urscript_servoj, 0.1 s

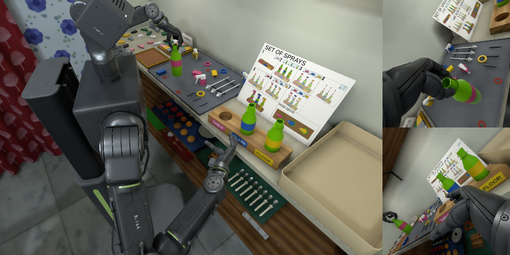R joints -9 47 -20 126 118 -24 12, 374 -71 937, -15 99 0, 99 15 0, 81, tips 13 -10 103, 18 89 104, 3 90 105, -11 90 102, -24 88 86. L joints 89 121 -75 114 107 -67 -18, 311 516 1041, 0 0 -100, -98 19 0, 20, tips 12 -21 105, 21 -53 106, 5 -54 106, -8 -34 48, -18 -34 44. Torso joints 682. Base. Camera 181 -604 1569, 12 69 -71, 98 -21 -4
servoj([-0.1503, 0.8186, -0.3517, 2.2010, 2.0633, -0.4106, 0.2043]) # right
rq_move(0) # right
set_thumb([0.013, -0.010, 0.103]) # right
set_index([0.018, 0.089, 0.104]) # right
set_middle([0.003, 0.090, 0.105]) # right
set_ring([-0.011, 0.090, 0.102]) # right
set_little([-0.024, 0.088, 0.086]) # right
servoj([1.5574, 2.1044, -1.3132, 1.9960, 1.8633, -1.1710, -0.3069]) # left
rq_move(193) # left
set_thumb([0.012, -0.021, 0.105]) # left
set_index([0.021, -0.053, 0.106]) # left
set_middle([0.005, -0.054, 0.106]) # left
set_ring([-0.008, -0.034, 0.048]) # left
set_little([-0.018, -0.034, 0.044]) # left
set_torso([0.682])
set_base([0.000, 0.000, 0.0000])

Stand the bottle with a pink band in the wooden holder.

servoj([-0.1509, 0.8172, -0.3514, 2.1996, 2.0637, -0.4119, 0.2027]) # right
servoj([1.5786, 2.0270, -1.2890, 2.0960, 1.8609, -1.1836, -0.2288]) # left
rq_move(239) # left
set_thumb([0.014, -0.034, 0.101]) # left
set_index([0.019, -0.045, 0.103]) # left
set_middle([0.005, -0.047, 0.103]) # left
set_ring([-0.008, -0.035, 0.048]) # left
set_little([-0.018, -0.034, 0.043]) # left
set_base([0.000, 0.000, -0.0003])
